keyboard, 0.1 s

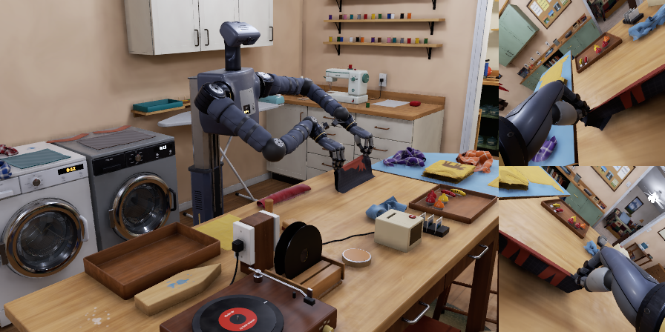R 377 623 1955, 16 98 -13, 75 -20 -62, 0, tips 15 42 125, 22 49 125, 5 50 126, -13 47 122, -28 49 109. L 535 624 2144, 16 98 -13, -75 20 62, 0, tips 13 -47 124, 23 -52 126, 4 -53 127, -12 -47 122, -28 -49 109. Base. Camera 734, -1 30 95, 100 2 0

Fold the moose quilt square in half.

R> a7 f7 w5 L> a7 f7 w6
